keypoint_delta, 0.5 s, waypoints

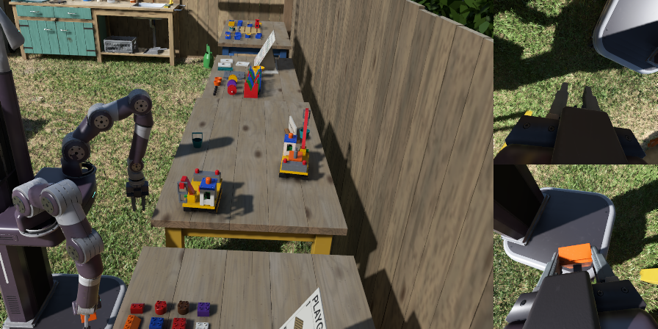R -568 1287 1251, -30 70 65, 91 0 42, 56. L -441 1096 1657, 0 100 0, -98 0 -21, 30. Base. Camera 1677, 2 46 89, 100 -4 0

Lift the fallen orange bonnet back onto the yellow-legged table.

R518435463507499504489499496 L500494500 B500500500
